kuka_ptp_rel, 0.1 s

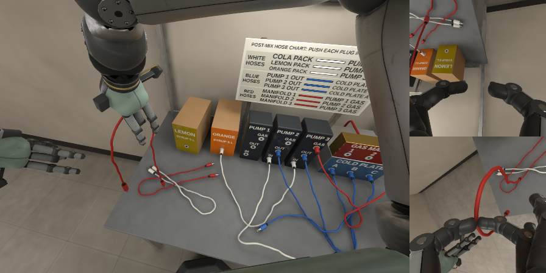R joints 127 5 -92 104 -68 8 -32, 482 150 455, 39 31 -87, -56 -67 -49, 0, tips 0 -11 130, 23 78 145, 0 7 132, -23 77 145. L joints 91 99 -83 124 -55 10 -5, 492 387 331, 54 -39 -74, 58 82 -1, 26, tips 0 23 129, 23 -102 129, 0 -21 130, -23 -103 129. Torso joints 813. Base. Camera 132 -7 737, 66 -9 -74, -13 -99 0

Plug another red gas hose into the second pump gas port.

L: GRIP(25.9)
